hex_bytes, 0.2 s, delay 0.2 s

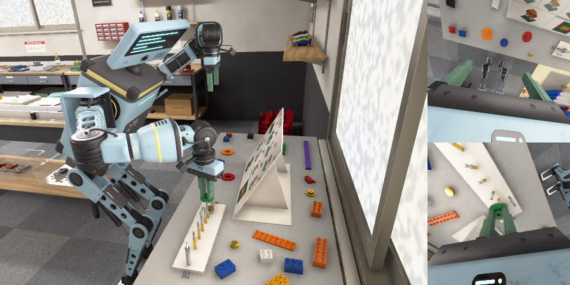R -48 532 794, 0 100 0, -82 0 58, 18. L -15 282 1236, 0 100 0, -21 0 -98, 110. Base. Camera 638, -2 41 91, 100 5 0

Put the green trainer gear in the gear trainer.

80180182D800801814EB9800800800800800800000800800800
